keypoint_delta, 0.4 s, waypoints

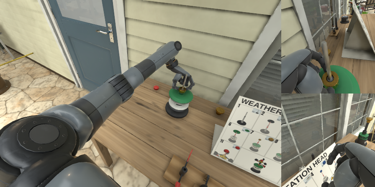R 581 320 172, -1 82 57, 99 9 -12, 25, tips 17 18 108, 26 74 109, 6 44 75, -13 40 67. L 225 483 527, -2 88 -47, -100 -5 -6, 20, tips 18 -21 108, 26 -70 110, 6 -45 64, -14 -43 56. Base. Head 36 44. Camera 1402, 0 70 72, 100 0 0

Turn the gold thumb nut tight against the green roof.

R499500500496499500505500499t500500500i500500500m500500500r500500500 L474501496542499487548500526t500505500i501493500m500500506r500501505 B500500500
